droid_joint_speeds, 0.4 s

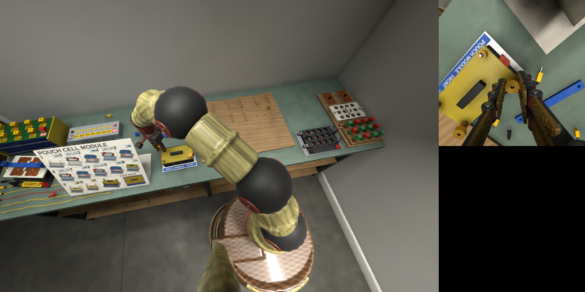R joints -46 32 31 75 0 42 82, 478 470 97, 0 0 -100, 58 81 0, 21. Torso joints 272. Camera 40 191 942, 45 -5 -89, -9 -100 0

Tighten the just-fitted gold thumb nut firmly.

[0.00, 0.00, 0.00, 0.00, 0.00, 0.00, 0.01, 0.76, 0.000]
